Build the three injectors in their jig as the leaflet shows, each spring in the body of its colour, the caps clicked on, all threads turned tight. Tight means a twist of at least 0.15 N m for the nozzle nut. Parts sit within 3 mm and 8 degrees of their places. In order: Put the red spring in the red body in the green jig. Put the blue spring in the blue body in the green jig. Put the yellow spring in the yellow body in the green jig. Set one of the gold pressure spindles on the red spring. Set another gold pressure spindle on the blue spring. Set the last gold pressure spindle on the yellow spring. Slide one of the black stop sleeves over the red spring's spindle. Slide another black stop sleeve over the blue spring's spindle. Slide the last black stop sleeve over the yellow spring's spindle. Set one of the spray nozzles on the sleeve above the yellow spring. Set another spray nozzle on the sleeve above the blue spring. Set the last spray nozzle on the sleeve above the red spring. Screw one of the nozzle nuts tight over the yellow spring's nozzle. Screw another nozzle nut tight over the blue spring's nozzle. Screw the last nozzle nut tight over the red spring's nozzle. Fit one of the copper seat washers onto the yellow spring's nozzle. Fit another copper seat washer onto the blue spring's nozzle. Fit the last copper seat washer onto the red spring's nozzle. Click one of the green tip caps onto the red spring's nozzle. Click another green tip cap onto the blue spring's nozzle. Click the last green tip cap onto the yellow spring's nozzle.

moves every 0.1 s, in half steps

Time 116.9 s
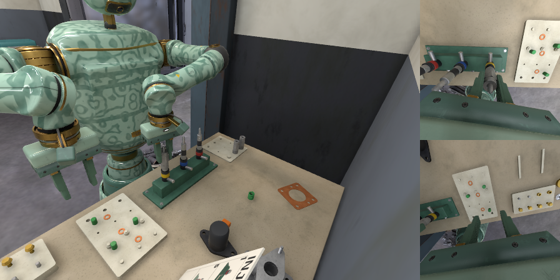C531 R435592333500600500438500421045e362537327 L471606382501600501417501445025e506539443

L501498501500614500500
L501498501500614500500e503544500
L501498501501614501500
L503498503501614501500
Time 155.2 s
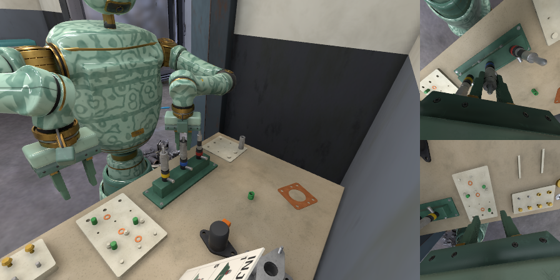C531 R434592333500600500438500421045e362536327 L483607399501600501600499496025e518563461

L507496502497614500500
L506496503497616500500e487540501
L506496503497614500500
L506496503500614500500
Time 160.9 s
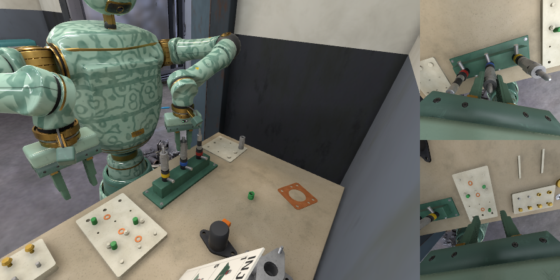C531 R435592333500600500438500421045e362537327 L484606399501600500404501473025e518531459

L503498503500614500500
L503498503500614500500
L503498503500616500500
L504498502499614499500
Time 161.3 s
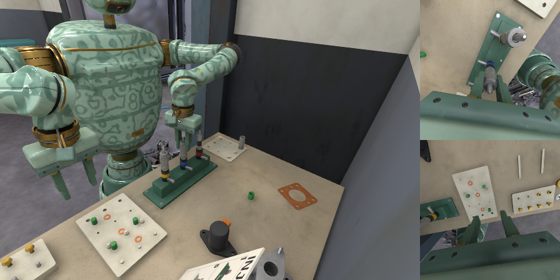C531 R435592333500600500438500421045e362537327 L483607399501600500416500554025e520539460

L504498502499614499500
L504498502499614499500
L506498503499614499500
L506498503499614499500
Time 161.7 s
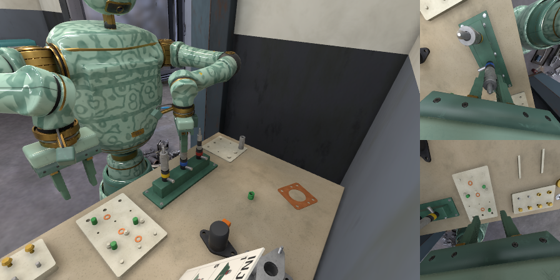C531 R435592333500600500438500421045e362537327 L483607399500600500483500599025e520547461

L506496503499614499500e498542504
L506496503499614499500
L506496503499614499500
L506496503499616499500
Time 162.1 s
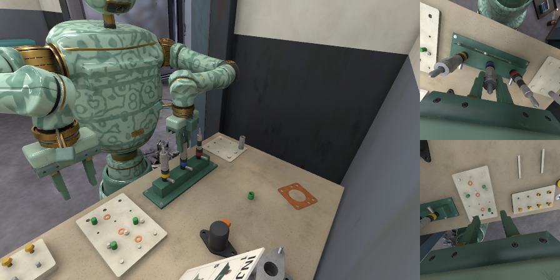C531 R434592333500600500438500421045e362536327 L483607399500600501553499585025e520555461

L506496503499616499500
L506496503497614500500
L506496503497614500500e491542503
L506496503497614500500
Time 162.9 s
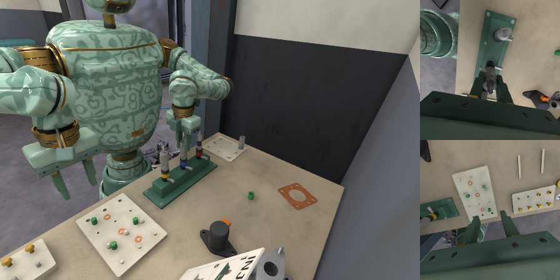C531 R434592333500600500438500421045e362536327 L483607399501600500578499438025e515571461

L507498504500606500511
L506498503499568499500
L504498504500526500500
hold
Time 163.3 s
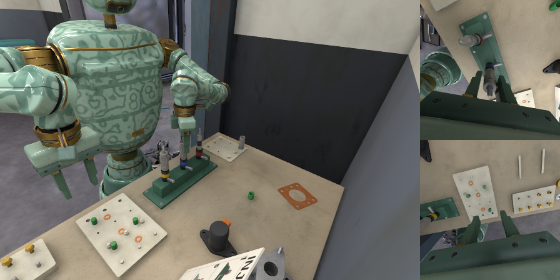C531 R435592333500600500439500421045e362536327 L484606400501600500528500404036e513575461

L497498500500492500500
L497498500500454500500e504490502
L499498501500412500500
L499498501500390500500
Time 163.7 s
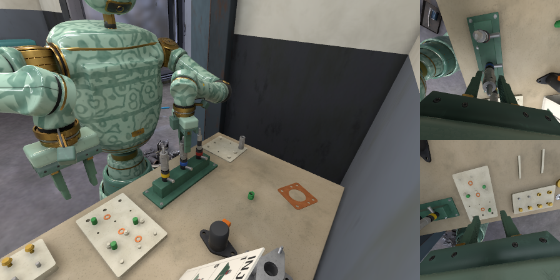C531 R435592333500600500438500421045e362536327 L484606399501600500548500412036e514573461

L500500500500386500500e516464502
L499498499500384500500
L497498500500384500500
L499498501499386501500
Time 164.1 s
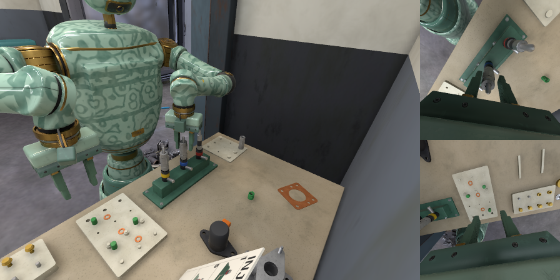C531 R435592333500600500438500421045e362536327 L484606399502600500599499487036e518564461

L499498501499386501500e511468503
L500498500500386500500
L500498500501386501500
L500498500500386500500
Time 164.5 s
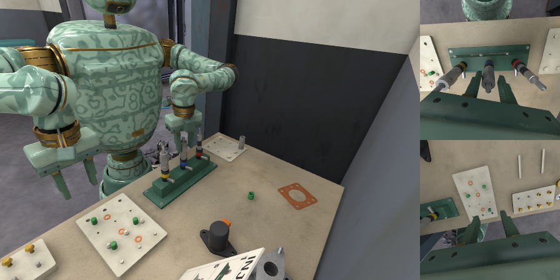C531 R435592333500600500438500421045e362537327 L484606399501600500576499565036e520556461

L499498501499386501500e503468500
L499498501499386501500
L499498501500386500500
L499500501501386501500
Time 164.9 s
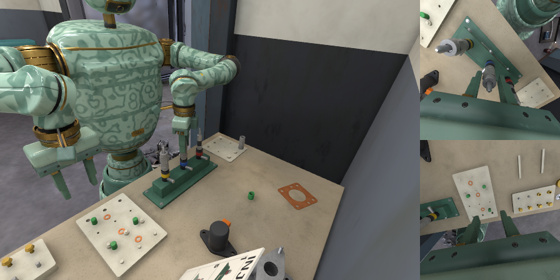C531 R435592333500600500438500421045e362536327 L484606399501600500503500600036e520549461

L499498499501386501500
L500498500500386500500
L499498501500384500500
L499498501499386501500e497470497
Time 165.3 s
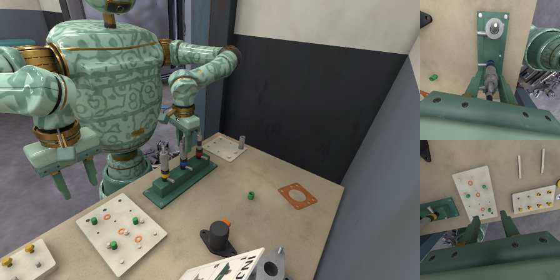C531 R435592333500600500438500421045e362536327 L484606399501600500427501569036e520540460

L499498499499386501500
L500500500500386500500
L499498501501386501500
L499498501500386503500
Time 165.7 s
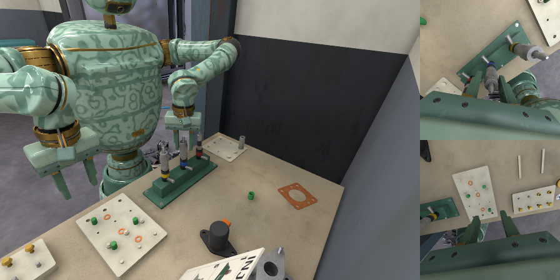C531 R435592333500600500438500421045e362537327 L484606399501600500400501492036e518533459

L499498501499386501500
L499500501500386500500
L499500501500386500500
L499498499500384500500
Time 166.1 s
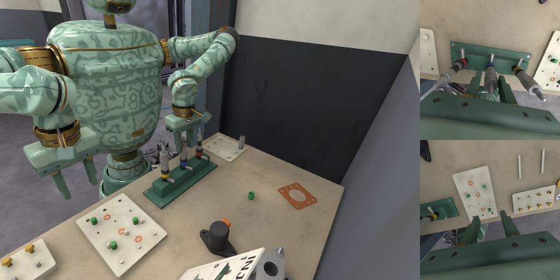C531 R435592333500600500438500421045e362537327 L484606399501600500440501420036e515524458

L499498501500386500500
L499498501499386501500
L499500501499394501500
L500500500500434500500
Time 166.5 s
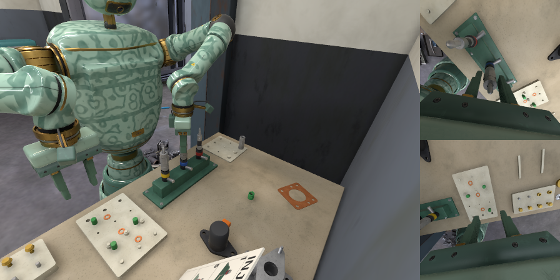C531 R435592333500600500438500421045e362537327 L484606399501600500517500401036e510515456

L500498500500474500500
hold
hold
L499500501500502500484
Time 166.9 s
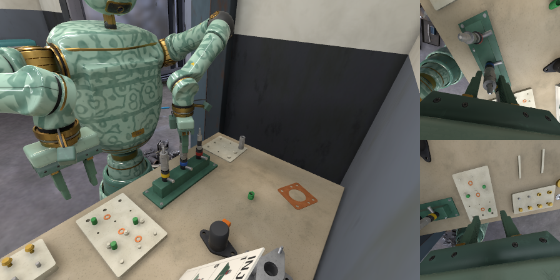C531 R435592333500600500438500421045e362537327 L484606399501600500528500404036e509514455

hold
hold
hold
L500500500500508500500
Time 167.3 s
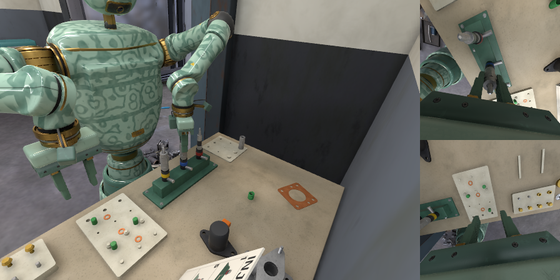C531 R435592333500600500438500421045e362537327 L484606399501600500528500404025e509514455

L500498500500546500500
L500498500500588500500
L500498500500610500500
L499498501500614500500
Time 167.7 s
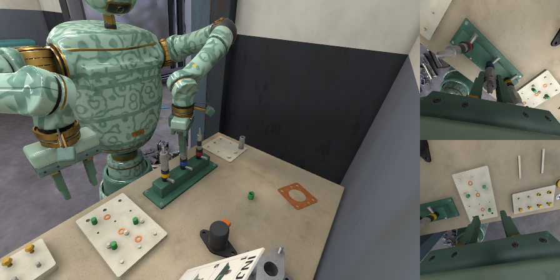C531 R435592333500600500438500421045e362537327 L484606399501600501475501403025e513520457

L500498503500614500500
L500498503500614500500
L500498503500614500500
L500498503500614500500
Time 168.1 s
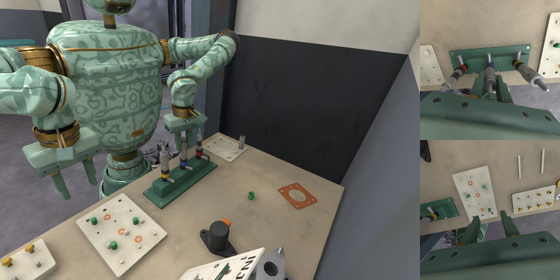C531 R435592333500600500438500421045e362537327 L484607399501600500417501445025e517529458

L503498503500614500500
L503498503500614500500
L503498503500614500500
L504496504500614500500
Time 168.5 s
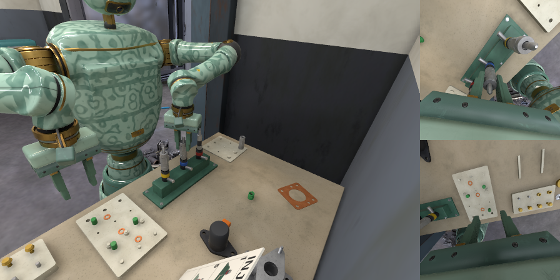C531 R435592333500600500438500421045e362537327 L483607399501600500406501535025e519537460

L504496504499616499500
L504496504499616499500
L506496503499614499500
L506496503499614499500
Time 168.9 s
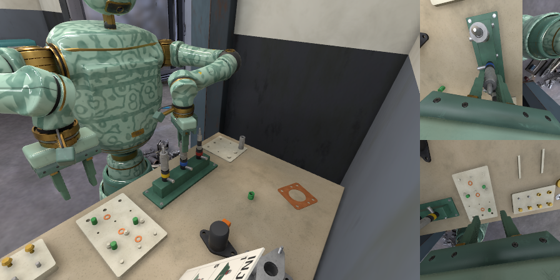C531 R435592333500600500438500421045e362537327 L483607399500600500454500589025e520545461

L506496503499616499500e501540507
L506496503499614499500
L507496502499612499500
L507496502499614499500
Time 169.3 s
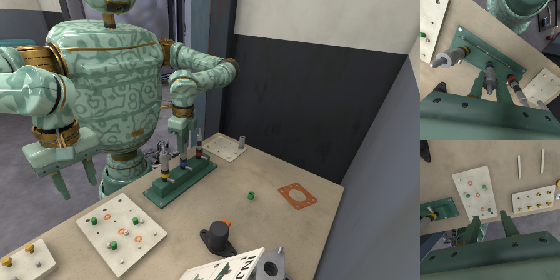C531 R434592333500600500438500421045e362536327 L483607399500600501544499590025e520553461

L507496502497616497500
L507496502497616497500e496542504
L507496502497614500500
L507496502497614500500
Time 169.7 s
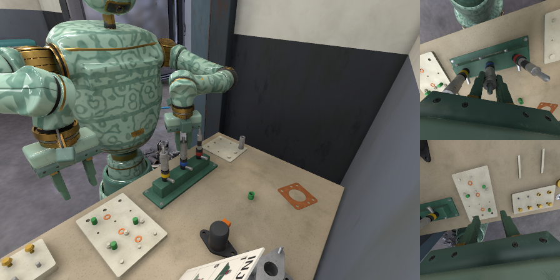C531 R434592333500600500438500421045e362537327 L483607399501600501596499527025e518561461

L507496502497614500500
L507496502497614500500
L506496503499614499500e486540500
L506496503500614500500
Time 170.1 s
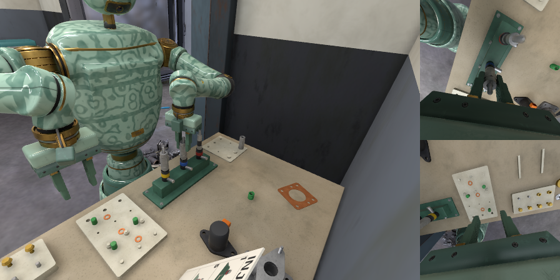C531 R434592333500600500438500421045e362536327 L483607399501600500589499455025e516569461

L506496503500614500500
L506496503500606500511
L506498503500568500500
L501498504500526500500
